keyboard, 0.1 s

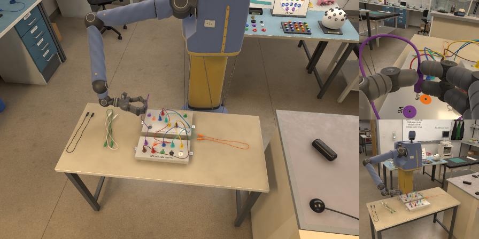R -215 1116 1051, 98 18 -1, 0 -7 -100, 1, tips 0 -13 159, 15 10 160, -15 12 161. Base. Camera 1249, 0 77 64, 100 0 0

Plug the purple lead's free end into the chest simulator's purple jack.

> d1 f11 w1 x1 thumb 0 -2 2 index 0 1 1
